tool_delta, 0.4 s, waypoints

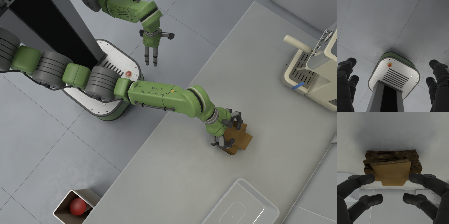R 214 829 81, 60 74 -30, 45 0 90, 54, tips 19 -36 134, 18 34 133, -18 24 129, -18 -25 129. L -79 973 484, 0 100 0, -15 0 -99, 126, tips 18 74 147, 18 -74 147, -18 -74 147, -18 74 147. Camera 1702, -2 98 19, 100 2 0

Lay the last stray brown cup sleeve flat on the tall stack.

R480496464501500501524t500490512i500512513m500519517r500482517 L500500500
